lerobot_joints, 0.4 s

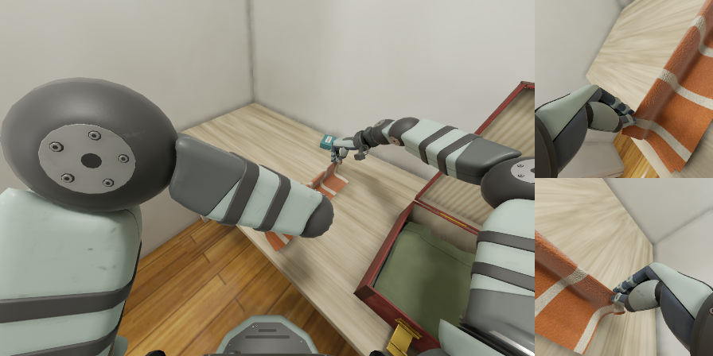R joints 122 36 40 68 21 -32 -71, 655 -257 87, 5 5 -100, 80 60 8, 0, tips 13 31 105, 18 43 106, 4 42 105, -10 38 102. L joints 146 -14 61 110 67 -18 53, 421 -11 88, 1 1 -100, -87 -50 -1, 0, tips 12 -32 105, 17 -44 106, 4 -44 106, -11 -38 102. Torso joints 571. Base. Head 0 46. Camera 135 -2 526, 70 0 -72, 0 -100 0
{"right_j1.pos": 121.9, "right_j2.pos": 35.6, "right_j3.pos": 39.5, "right_j4.pos": 67.7, "right_j5.pos": 21.3, "right_j6.pos": -32.1, "right_j7.pos": -71.2, "right_grip.pos": 0, "right_thumb_x.pos": 12.9, "right_thumb_y.pos": 30.9, "right_thumb_z.pos": 104.7, "right_index_x.pos": 18.1, "right_index_y.pos": 42.6, "right_index_z.pos": 105.7, "right_middle_x.pos": 4.4, "right_middle_y.pos": 42.0, "right_middle_z.pos": 105.3, "right_ring_x.pos": -10.3, "right_ring_y.pos": 38.0, "right_ring_z.pos": 102.1, "left_j1.pos": 145.9, "left_j2.pos": -14.3, "left_j3.pos": 61.3, "left_j4.pos": 109.9, "left_j5.pos": 66.9, "left_j6.pos": -18.4, "left_j7.pos": 52.8, "left_grip.pos": 0, "left_thumb_x.pos": 12.3, "left_thumb_y.pos": -32.4, "left_thumb_z.pos": 104.9, "left_index_x.pos": 17.5, "left_index_y.pos": -43.6, "left_index_z.pos": 105.9, "left_middle_x.pos": 3.9, "left_middle_y.pos": -44.1, "left_middle_z.pos": 105.5, "left_ring_x.pos": -10.6, "left_ring_y.pos": -38.0, "left_ring_z.pos": 102.1, "t1.pos": 571.4, "forward.pos": 0.0, "left.pos": 0.0, "turn_left.pos": 0.0, "pan.pos": 0.1, "tilt.pos": 45.8}

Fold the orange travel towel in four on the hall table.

{"right_j1.pos": 118.3, "right_j2.pos": 31.4, "right_j3.pos": 39.8, "right_j4.pos": 62.5, "right_j5.pos": 21.0, "right_j6.pos": -33.8, "right_j7.pos": -70.1, "right_grip.pos": 0, "right_thumb_x.pos": 18.3, "right_thumb_y.pos": 70.6, "right_thumb_z.pos": 79.7, "right_index_x.pos": 15.0, "right_index_y.pos": 18.5, "right_index_z.pos": 91.3, "right_middle_x.pos": 4.0, "right_middle_y.pos": 29.4, "right_middle_z.pos": 97.9, "right_ring_x.pos": -10.3, "right_ring_y.pos": 38.0, "right_ring_z.pos": 102.1, "left_j1.pos": 143.6, "left_j2.pos": -13.3, "left_j3.pos": 58.2, "left_j4.pos": 110.5, "left_j5.pos": 65.5, "left_j6.pos": -15.3, "left_j7.pos": 52.2, "left_grip.pos": 0, "left_thumb_x.pos": 19.1, "left_thumb_y.pos": -72.3, "left_thumb_z.pos": 79.4, "left_index_x.pos": 15.6, "left_index_y.pos": -19.2, "left_index_z.pos": 92.6, "left_middle_x.pos": 4.0, "left_middle_y.pos": -32.0, "left_middle_z.pos": 98.1, "left_ring_x.pos": -10.5, "left_ring_y.pos": -37.9, "left_ring_z.pos": 102.0, "t1.pos": 571.4, "forward.pos": 0.1, "left.pos": 0.0, "turn_left.pos": 0.0, "pan.pos": 0.1, "tilt.pos": 45.8}
